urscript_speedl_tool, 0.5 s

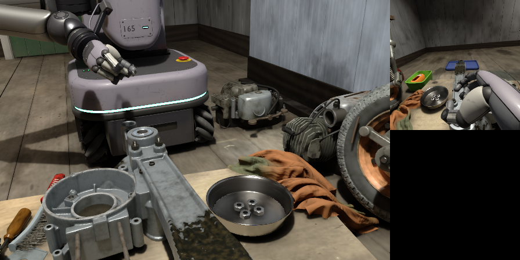R -118 156 647, 83 56 -1, 4 -9 -100, 12, tips 14 22 90, 14 57 92, 6 36 62, -9 34 56. Camera 465, -1 39 92, 100 4 0

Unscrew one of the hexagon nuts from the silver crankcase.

speedl(in_tool([-0.003, 0.034, 0.022, -0.38, -0.39, 0.38]), a=5)
rq_move(216)
set_thumb([0.000, 0.000, 0.000])
set_index([0.000, 0.000, 0.000])
set_middle([0.000, 0.000, 0.000])
set_ring([0.000, 0.000, 0.000])
